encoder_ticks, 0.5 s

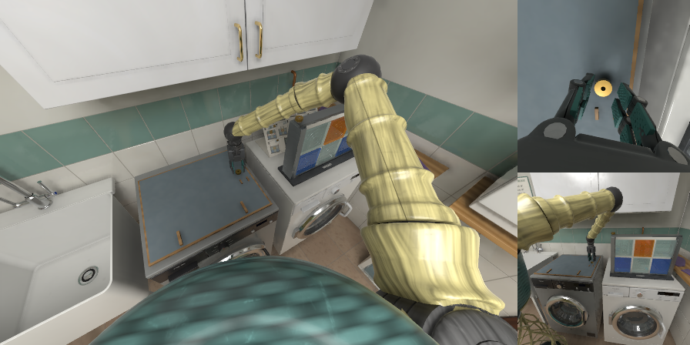R joints 107 15 48 90 -70 -54 58, 781 9 909, 0 0 -100, 7 -100 0, 42. Torso joints 743. Base. Head -8 48. Camera 129 -12 1589, 66 -9 -75, -14 -99 0
3261,2213,2592,3068,1254,1438,2709,42,743,0,0,2048,1956,2596

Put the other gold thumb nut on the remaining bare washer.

3237,2206,2587,3054,1241,1449,2712,42,743,0,0,2048,1956,2596
